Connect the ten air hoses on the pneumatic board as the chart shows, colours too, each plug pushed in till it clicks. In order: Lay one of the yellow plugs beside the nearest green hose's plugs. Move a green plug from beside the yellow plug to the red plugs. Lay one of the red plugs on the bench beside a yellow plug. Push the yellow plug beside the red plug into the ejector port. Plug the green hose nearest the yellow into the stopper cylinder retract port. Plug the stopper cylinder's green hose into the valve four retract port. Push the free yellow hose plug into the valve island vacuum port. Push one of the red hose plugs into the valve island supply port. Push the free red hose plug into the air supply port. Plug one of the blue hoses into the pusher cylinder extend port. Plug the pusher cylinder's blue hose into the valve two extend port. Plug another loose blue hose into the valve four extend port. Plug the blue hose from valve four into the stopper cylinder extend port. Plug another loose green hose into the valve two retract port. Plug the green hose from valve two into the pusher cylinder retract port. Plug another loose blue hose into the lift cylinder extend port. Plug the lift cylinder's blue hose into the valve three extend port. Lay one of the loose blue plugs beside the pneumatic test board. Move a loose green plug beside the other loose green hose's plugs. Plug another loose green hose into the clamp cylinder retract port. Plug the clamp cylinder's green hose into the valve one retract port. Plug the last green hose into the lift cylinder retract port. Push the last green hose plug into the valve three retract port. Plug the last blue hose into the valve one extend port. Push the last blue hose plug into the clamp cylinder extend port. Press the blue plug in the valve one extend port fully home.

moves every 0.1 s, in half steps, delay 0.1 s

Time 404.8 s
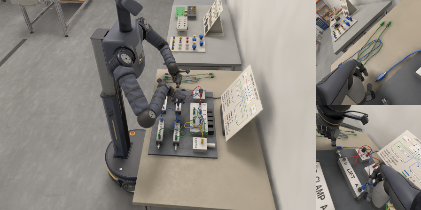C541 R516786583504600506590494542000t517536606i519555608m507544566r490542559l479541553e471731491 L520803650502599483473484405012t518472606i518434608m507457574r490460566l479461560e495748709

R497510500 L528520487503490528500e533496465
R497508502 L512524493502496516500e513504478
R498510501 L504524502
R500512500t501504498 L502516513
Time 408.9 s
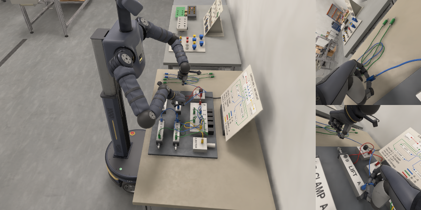C541 R516792583504600505590494543000t517537606i519555608m507545564r490543556l478542551e470732492 L528800653481598495484491402002t518466606i519442608m507455562r490458556l478458551e512735705

R500496500t500491499i498512499m499499508r500498508l501497505 L490488510501538494500
R500492500t500492501i499505500m500498505l501498505 L487486510500546493500
R500486500t500489501i499511500m500499504r500499503l500500504 L486484511500552493500
R500482500t499486501i498514500m500500503r500500502l500500502 L484482512498556491500e495468534
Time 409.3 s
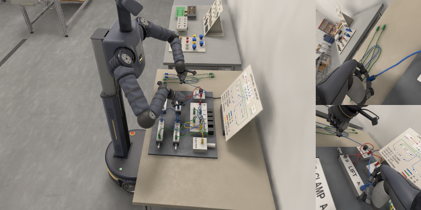C541 R516791583504600505590494543008t517530606i518563607m506543571r490541564l479539557e470732492 L526797655484599499458492409002t518466606i519442608m507455562r490458556l478458551e511732709

R500478500t497484508i497522511m500502502l500500501 L484482512498558491500e491464542
R500474500t498484515i498516516m500501501 L484482512496560491500e484460545
R500470500t499487514 L485480514494560492500
R500464500i500504505 L485480514494558492500
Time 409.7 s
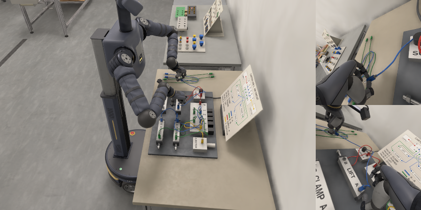C541 R516786582504600505590494543037t515512615i515585619m506543574r490541566l479539559e471730491 L523793658491600503423495436002t518466606i519442608m507455562r490458556l478458551e509725718

R498460501 L485480514492558493500
R498456501t500499501 L488480514490560493500
R500452500 L488478514488560494500
R502452503 L488478514488558497500
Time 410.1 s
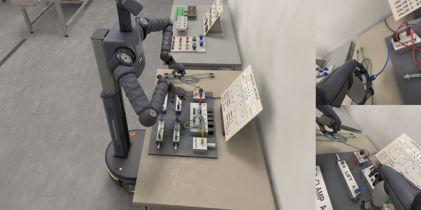C541 R516779583504600505590494543046t515505623i515589624m506543574r490541566l479539559e473727490 L521789660497600501405497470002t518466606i519442608m507455562r490458556l478458551e499714731

R517456522504500499500e534484512 L492476513484558499500t500493497i502510494r500499500
R530460543507500500500 L494476512483558501500
R537462552510500500500 L498478511482556503500
R542462559513502500500t500501498i500497495 L501478512482552506500
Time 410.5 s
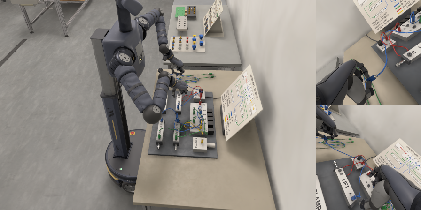C541 R520768587505600508590492542047t515504624i515589624m506543574r490541566l479539559e480724493 L518784663497600491402499520002t518466606i520443608m507455562r490457556l478458551e481699743

R554464574514502499500t500507492i501488484 L504478509484542505500
R565468592517500499500t501512484 L508480504484532505500
R571468600519500498500t501511485i502491490e563506576 L510484503485526507500t499494497i500508495
R572468601520500497500t501509491i502491498e557502578 L514484502488520507500t500493497
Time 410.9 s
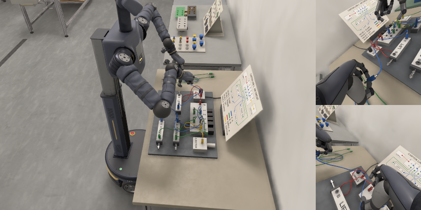C541 R529761601504598517591489541036t515510619i515579613m506543574r490541566l479539559e492726505 L518780664490598484413499549002t519466607i520443608m507455562r490457556l478458551e471692747

R571468600520500497500t501509497i501495499e549504578 L514484499487518510500t500494497
R568468596520500497500t501510500i500495500e542504579 L515482496487516512500t499497499i501505497r500500499
R563470590519500498500t500504500i500499499 L522480493484510515500m500500501r499500500
R559474581518500497500t499497499i500497499m500500499r500500499 L530478490481506517500r500500501l501501501
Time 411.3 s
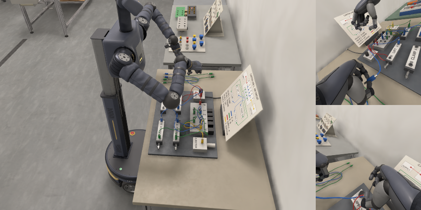C541 R545754623505595531590482539019t517523607i517570608m506543574r490541566l479539559e504726523 L520776664480595476421499561002t519466607i518443608m507455562r490457556l478458551e471691747

R546480563513500498500t500499499i500497500m500501500r499500500 L545474483474496522500i501504497m500501501
R533486543510500497500t500502500m500501500 L559470478468486527500
R519492521506500498500 L566470475463474528500
Rt501500500i500499500 L569472472461464525500
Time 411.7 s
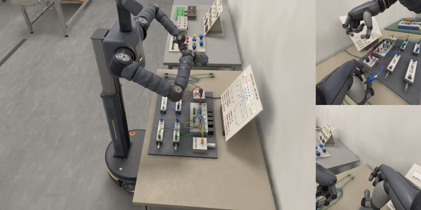C541 R556748640505591541590478537016t517524606i517567607m506544574r490540566l479539559e508726535 L528771661467586461421498562002t518467607i519443607m507455564r490457557l479459552e477694745

Rt501503499i501496499m500499499r500500499l500500499 L568476474461458522500
Rt500500499i500499500m500499500r501500500l501500500 L563480474463456518500t500496498m500500501
Rt500504499i501496499m500500499r500500499l501500499 L550486480471464512500t500495497i501505497m500499500
Rt500501501i500501501m500500501r500500501l500500501 L533492485479474509500t500494497i501506497r500500499
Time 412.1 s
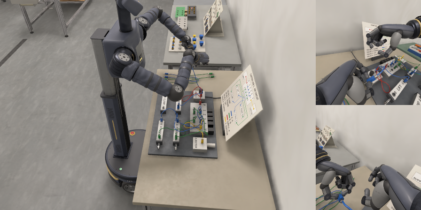C541 R557748642506590543590477537012t518527606i518564607m506544574r490540566l478539559e508726536 L543764654468564430408498540002t518467607i519443607m507456564r490457557l479459552e483698743

L525492486484478505500t500495497i501505497m500500499l500499499
Rl500500501 L525492486485478504500t500497498i501504498l500499500
L526492488482478503500
R500500500 L524494489484478502500m500500501r500500501l500500501
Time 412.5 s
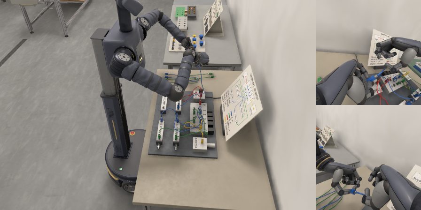C541 R557748642506590543590476537010t517529607i518565608m506543574r490540566l478539560e508727536 L552761650482550415402497519002t518467607i519443607m507455563r490457556l478458551e483703742

L521496491487480502500
L514494492492488499500
L505498496497496500500
hold
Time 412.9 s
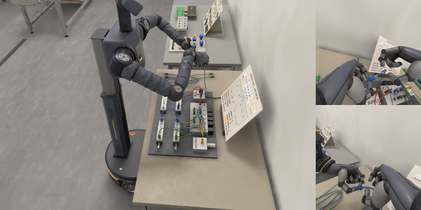C541 R557748642506590543590476537010t517529607i518565608m506543574r490540566l479539560e508727536 L557760648493541409400497506002t518467607i519443607m507455564r490457557l478458552e480711741

hold
hold
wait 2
R500508503507498502500
R502518506511496504500
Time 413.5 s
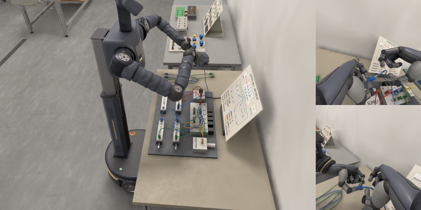C541 R557748642506590543590476537010t517529607i518565608m506543574r490540566l479539560e508727536 L557760647493541409400497506003t518467607i519443608m507455564r490457557l478458552e481711741

R503528510512496506500
R501530514512498506500t500504500i500497500
R500526513510500503500t500503499i500497499m500500499r500500499l500500499
R500518510t500503500i500497500m500501500l501500500
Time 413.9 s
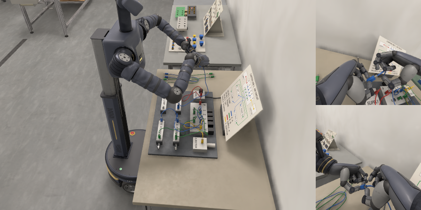C541 R558753644501586550590477537009t518529607i518565608m506543574r490540566l479539560e506731536 L557760647493541409400497506002t518467607i519443608m507455564r490457557l478458552e481711741

Rt500501499i500498499 Lt500496499
R498504504t500501500i500499500m500500501 Lt500495498i500506497r499500499
R498502501500498500500t500500499i500498499 Li501506497m500500499l500500499
Rt500501500i500497500 Lt501493497i501507496
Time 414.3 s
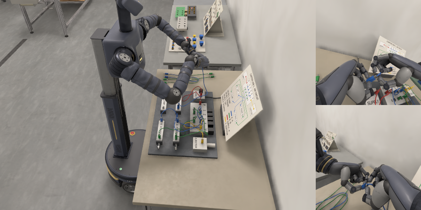C541 R558755646501585552590476537005t518532606i518562608m506544573r490540566l479539560e505733537 L557760648493541409400497506002t517466607i519443608m507455564r490457557l478458552e480711741

Ri500499500 Li502508495
R498500501t500504499i500497499m500500499r500500498l500500498 Lt502492496i502509494
Rt500499500i500499500m500500501r500500501l499500500e503494500 Li502509495
Rt500502499i500497499m500500501r500500499l500500499 Lr500499499
